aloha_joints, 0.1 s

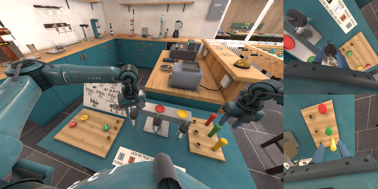R joints 113 63 -125 104 -83 74 -138, 441 -340 186, 0 0 -100, -10 -100 0, 46. L joints 93 38 -93 114 -88 87 104, 395 115 217, 0 -1 -100, -46 89 0, 38. Torso joints 449. Base. Head 11 40. Camera 113 16 587, 75 15 -64, 19 -98 0
[1.619, 0.661, -1.625, 1.998, -1.540, 1.527, 1.807, 0.35, 1.966, 1.097, -2.173, 1.808, -1.447, 1.293, -2.403, 0.41, 0.449, 0.000, 0.000, 0.000, 0.193, 0.700]

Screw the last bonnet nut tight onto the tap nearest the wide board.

[1.619, 0.662, -1.625, 1.999, -1.540, 1.527, 1.807, 0.00, 1.967, 1.097, -2.173, 1.809, -1.447, 1.293, -2.403, 0.41, 0.449, 0.000, 0.000, 0.000, 0.192, 0.699]
